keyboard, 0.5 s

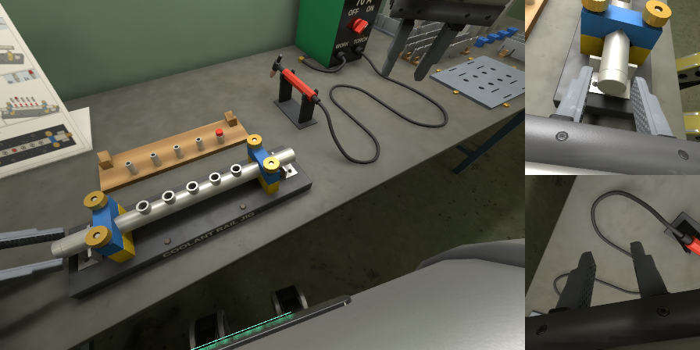R 221 169 331, 3 100 9, -96 1 29, 38. L -308 319 99, 78 48 40, 46 0 -89, 41. Base. Head -17 54. Camera 386, 0 80 59, 100 0 0

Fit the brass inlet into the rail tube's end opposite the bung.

R> a71 s11 i4 q10 j1 x3 L> a25 r43 s3 i1 e7 j9
